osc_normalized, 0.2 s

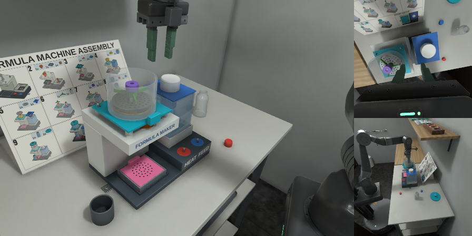R 577 13 320, 2 0 -100, -38 -93 -1, 41. Base. Camera 286 524 516, 34 -77 -54, -88 -46 9

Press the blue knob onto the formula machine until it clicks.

[0.071, -0.280, -0.089, -0.016, -0.027, 0.196, 0.24, 0.000, 0.000, 0.000]
